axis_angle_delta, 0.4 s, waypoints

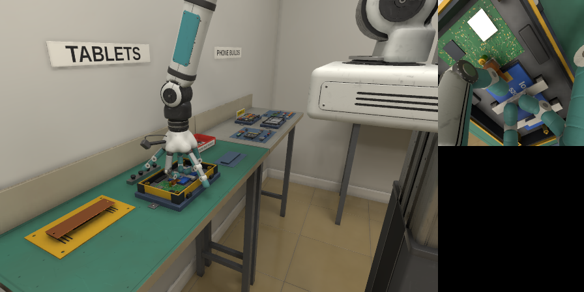R 535 57 37, 0 0 -100, -1 -100 0, 20, tips 0 -18 133, 113 -37 130, 10 14 133, -11 14 133, -112 -37 129. Base. Camera 105 640 401, 43 -83 -35, -89 -46 1

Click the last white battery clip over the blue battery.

position: 0.0 0.0 -1.2; rotation: 0.64 -0.76 -0.14 0.1; gripper: 2.1; thumb: 0.0 -0.1 0.0; index: 0.0 0.0 0.0; middle: 0.0 0.0 0.1; ring: 0.0 0.0 0.0; little: 0.0 0.0 0.0
base: 0.0 0.0 0.0
